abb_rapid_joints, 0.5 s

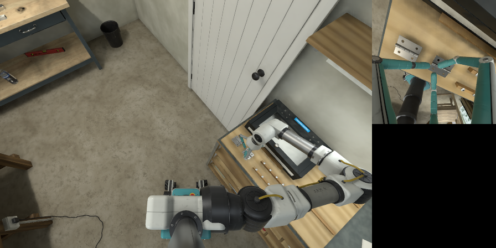R joints 67 82 -96 114 -106 65 0, 340 -373 850, 0 0 -100, -82 -58 0, 21, tips 0 -17 167, 15 8 167, -15 8 167. Torso joints 448. Base. Camera 37 -11 1950, 40 1 -92, 1 -100 -1
MoveAbsJ [67.1,82.1,-95.9,113.5,-105.9,65.3,0.0], vmax, fine, tool0;
g_MoveTo 21.4;
Set_thumb [0.0,-16.9,167.3];
Set_index [15.0,8.3,167.3];
Set_middle [-15.1,8.3,167.2];
Set_torso [448.0];
Set_base [0.0,0.0,0.0];

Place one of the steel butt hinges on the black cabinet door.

MoveAbsJ [66.3,81.1,-96.4,112.4,-106.4,64.0,-0.3], vmax, fine, tool0;
g_MoveTo 21.5;
Set_thumb [0.0,-17.1,167.4];
Set_index [15.3,8.4,167.4];
Set_middle [-15.3,8.4,167.3];
Set_base [0.0,0.1,0.0];
